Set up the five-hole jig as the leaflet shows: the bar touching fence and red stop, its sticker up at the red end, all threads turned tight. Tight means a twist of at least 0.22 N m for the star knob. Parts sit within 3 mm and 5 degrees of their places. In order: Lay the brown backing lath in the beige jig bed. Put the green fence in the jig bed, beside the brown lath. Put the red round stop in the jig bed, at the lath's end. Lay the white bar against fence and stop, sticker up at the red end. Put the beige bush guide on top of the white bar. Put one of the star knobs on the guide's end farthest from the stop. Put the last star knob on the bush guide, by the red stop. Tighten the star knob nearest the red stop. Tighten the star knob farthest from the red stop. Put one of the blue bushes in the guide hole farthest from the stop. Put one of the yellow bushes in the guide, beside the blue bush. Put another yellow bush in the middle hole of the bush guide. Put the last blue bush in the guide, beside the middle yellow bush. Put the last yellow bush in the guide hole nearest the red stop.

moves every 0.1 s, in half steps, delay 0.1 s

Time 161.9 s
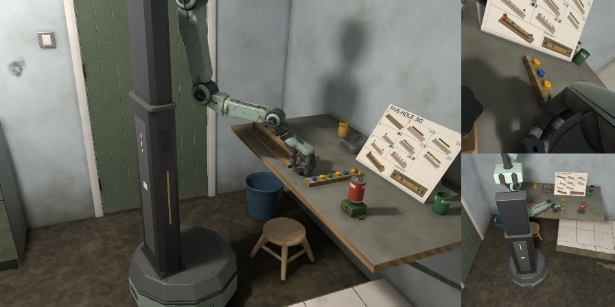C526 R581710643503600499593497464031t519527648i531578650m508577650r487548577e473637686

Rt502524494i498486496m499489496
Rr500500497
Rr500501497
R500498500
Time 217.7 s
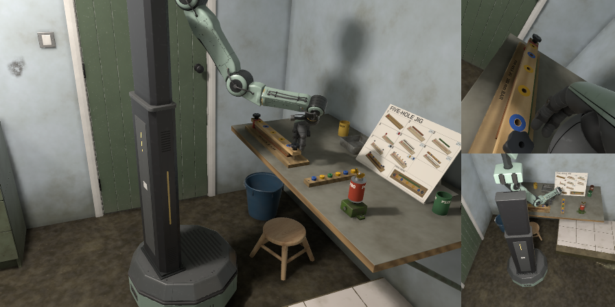C526 R581693674500600503491497600060t520516649i531595650m509595650r487549580e510623673

R491504495498554501500
R498504501498566501500
R500502503500564500500t500502500i500498500m500498500
R498500501502540499500t500505500i500494500m500495500
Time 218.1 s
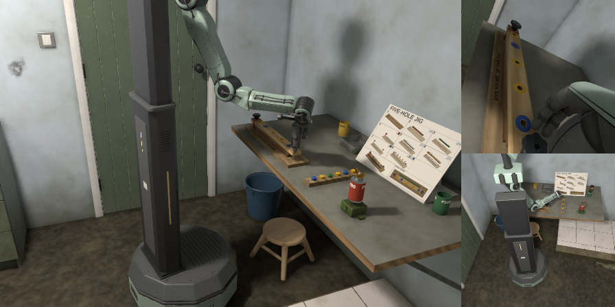C526 R577693672500600502525498597060t520516649i531595650m509595650r487549580e496630676

hold
Rt500504500i500494500m500495500
Rt500504500i500494500m500495500
Ri500494500m500495500
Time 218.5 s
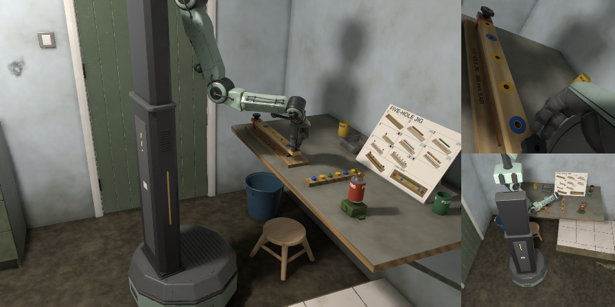C526 R577693672501600503541497591049t520521649i531589650m509590650r487549580e491632677

Rt500504500i500493500m500495500
Rt500504500i500493500m500495500
Rt499504500i500493499m500495500
Rt499500500i500493499m500495500
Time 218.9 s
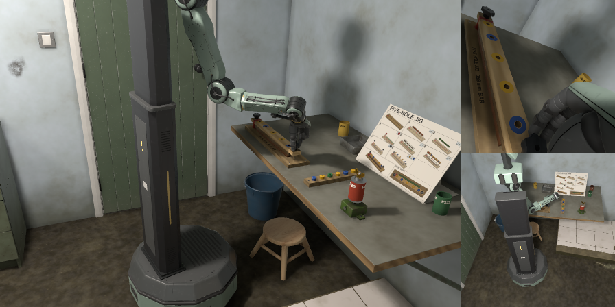C526 R577693672501600503541497591037t520525649i531580650m508583650r487549580e491632678

Ri499499500m500495500
Rt500499500m500495500
Rm500499500
Rt501514498i499492498m499496498r500500499
Rt502526494i498486496m499490496r500500496
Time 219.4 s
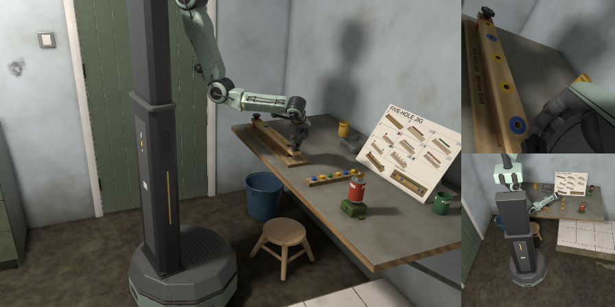C526 R577693672501600503541497591035t519525649i531579651m508578650r487549580e491632678

Rt502526493i498485495m499489495
Rt502523494i498486496m500490496r500500496
Rt502523494i498485496m500489496r500500497
Rr500500497
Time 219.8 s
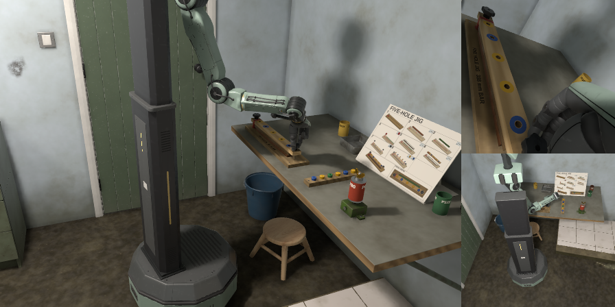C526 R577693672501600503541497591031t519528648i531578650m508577649r487549574e491632677

Rr500500497
Rr500501497
R500500500500506500500
R500500500498532501500r500501497
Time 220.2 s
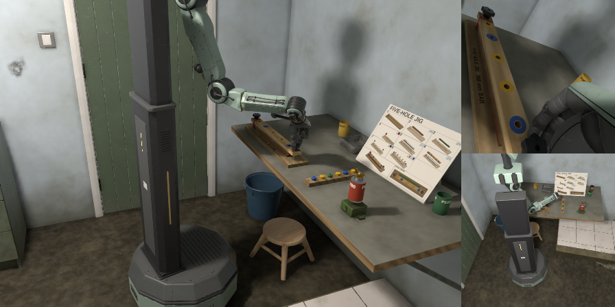C526 R577693672501600503542497591031t519527649i531578650m508577649r487549571e491632677

R500500500498560501500
R500500500499574498500t504527493i497485495m499487495r500501498
R502502499499576498500t506531491i497483494m499486494r500502499
R502500499499572498500t507534490i497482494m499484494
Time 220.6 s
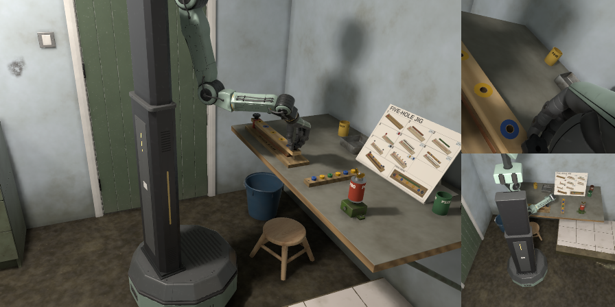C526 R577693672501600502577498564031t516527648i531577650m508578649r487551568e480636683

R502500499499568498500t508534490
R502500499499562498500
R500500500499558498500
R500500500500552500500
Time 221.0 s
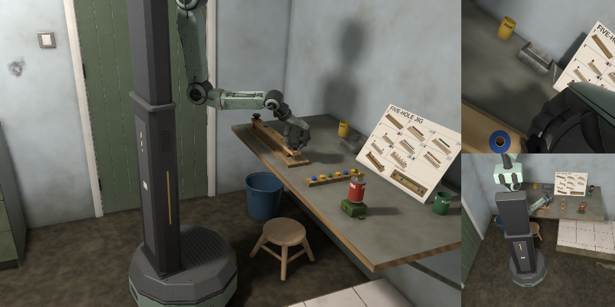C526 R577693672502600501598498519030t517527649i531576650m508577650r487552568e467638690

R500500500500534500500
R500500500500514500500t509534489
hold
hold
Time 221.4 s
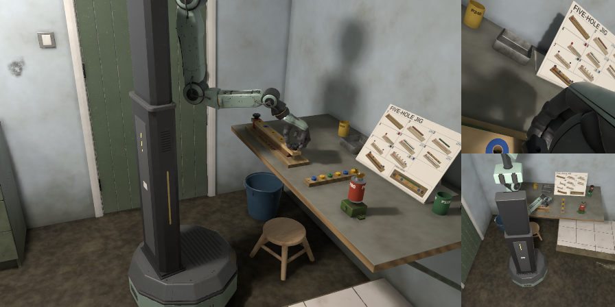C526 R577693672502600500600498499030t516527648i531576650m508577650r487552568e463639692

R500502500500522500500
R500502500500542500500
R501502502500550500500t510534490
R501502502500550500500
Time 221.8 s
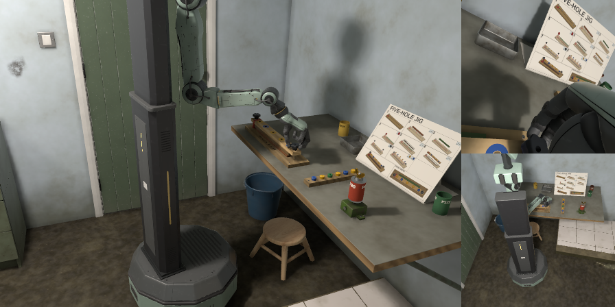C526 R577693672503600500598497479030t517527648i531576650m508577650r487552568e461639692

R501502502500550500500
R500502500498552501500
R499500498500552500500
R499500498500556500500
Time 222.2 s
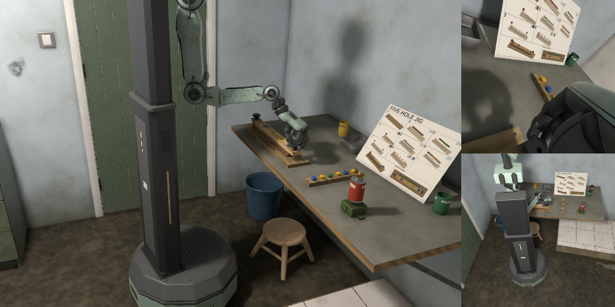C526 R577693672502600498583497444028t520529649i531575650m508577650r487552568e462639692

R498502501500560500500
R498502501500562500500
R498500501501542502500
R498500501501518502500
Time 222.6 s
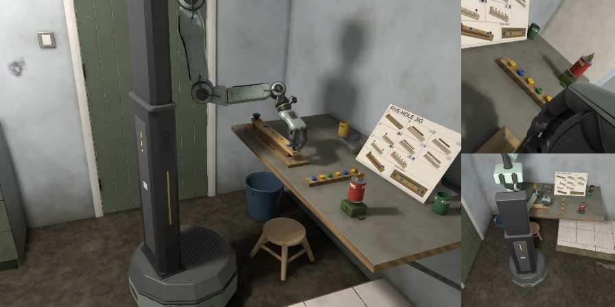C526 R577693672502600498550497414028t520529649i531575650m508578650r487552568e471638693

hold
hold
R498502501501534502500
R498502501501568502500t505532490m499484493
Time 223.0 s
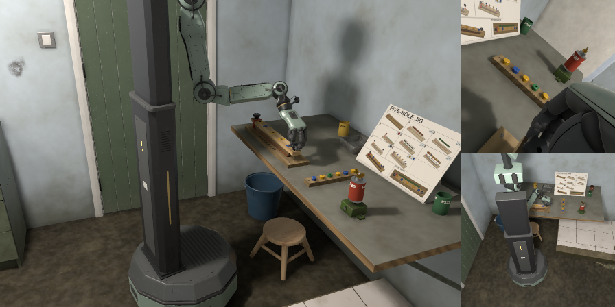C526 R577693672501600498539497408028t521529649i531575650m508577650r487552568e475637694

R500502503500584500500
R500502503501588502500
R498502501501590502500
R500502503501588502500
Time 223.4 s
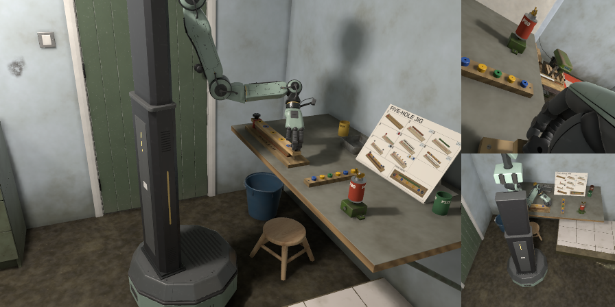C526 R577694672501600497485497401028t518530648i531575650m508578650r487552568e489634696

R498500504501560502500
R498500504503524503500
R499500506
R498500504
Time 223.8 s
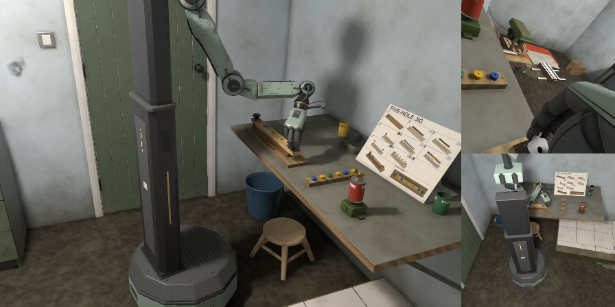C526 R577694672499600497451497413028t518530648i531575650m508579650r487552568e503628696

Rt507526493i497486495m499485494
Rt503511498i499494498m500493498
Rt499500500i500501500m500501500
hold
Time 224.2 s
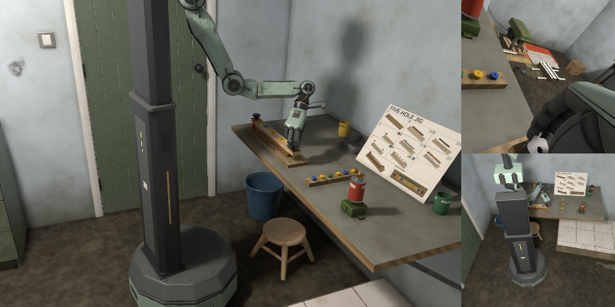C526 R577693672499600497451497413030t518529649i532576650m508579650r487552568e504628696

Rt500500499
Rt500499500i499500500m500500499
Rt500498500i499501500m500501500
Rt500495500i499507500m500505500r500499502
Rt501494500i499513499m500509500r500498506
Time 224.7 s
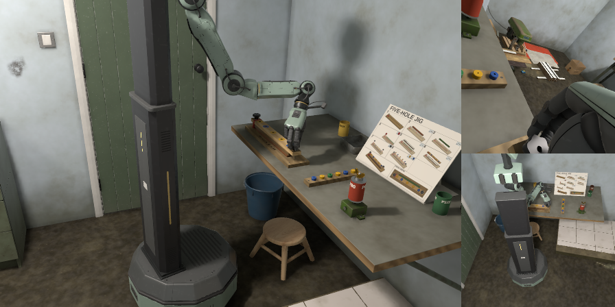C526 R577694672499600497451497413036t518526648i531580650m508583650r487552568e504628696

Rt501492500i499517498m500511499r500499506
Rt501494500i500511499r500499507
Rt501497500i500504500m500504500r500499506
Ri500499501r500498505
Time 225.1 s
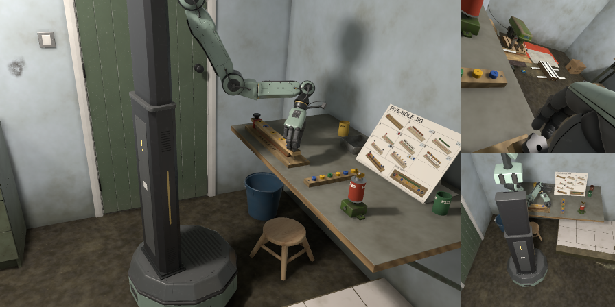C526 R577694672498600498451497413057t519519648i531595649m508593649r487550576e504628696

hold
hold
R501496502500490500500t500498500i500501500m500502500
R500492500500482500500
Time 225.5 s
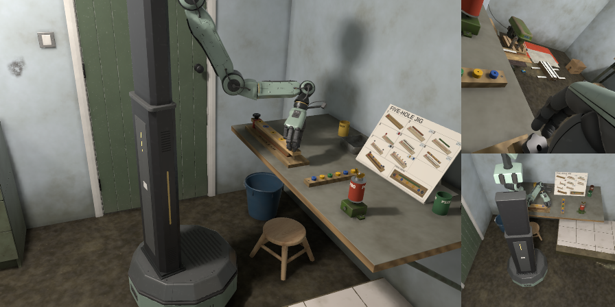C526 R577693672499600498452498412057t520518648i530594650m508594650r487548580e504628696

R502494490500478500500
R510498477499478498500
R512500467499480498500
R511502460500480500500
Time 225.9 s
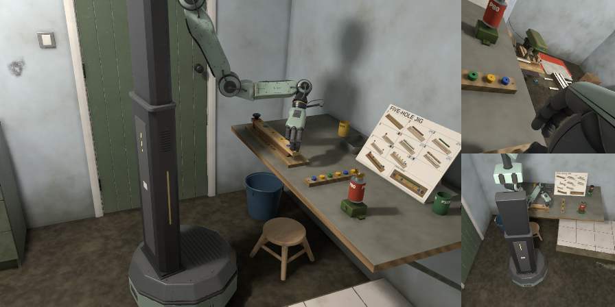C526 R579692668499600498469497405060t519517648i530595650m508596650r487548580e499631695

R510500458500480500500
R506500459500480500500t500503500
R495500463499480498500t500508500
R486502470499480498500t498510500
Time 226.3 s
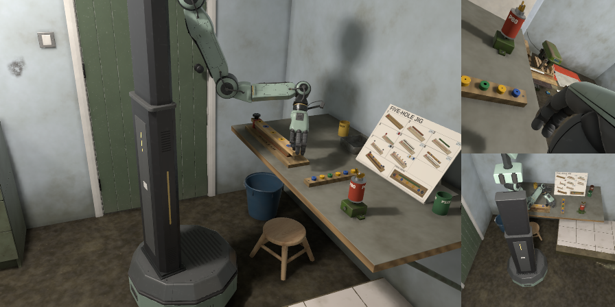C526 R581693660499600498482498402064t521512649i530595650m508596650r487548580e497631693

R483500483500480500500t496506500
R482502491498478501500t494506500
R479502496498478501500t490506499
R475502497498478501500t487507499
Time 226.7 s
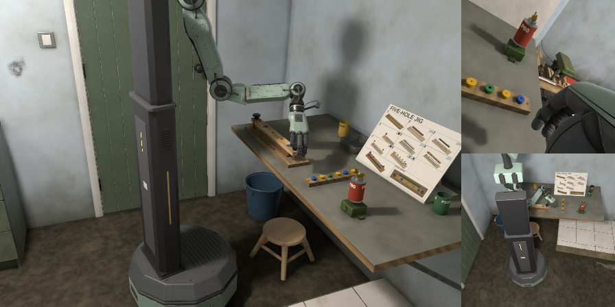C526 R579692657500600497497497400062t530515649i530595650m508596650r487548580e490634692

R473504501500478500500t486505499
R472506507501476502500t484501500
R474506513500476503500t481496500
R484506521500476500500t483491500
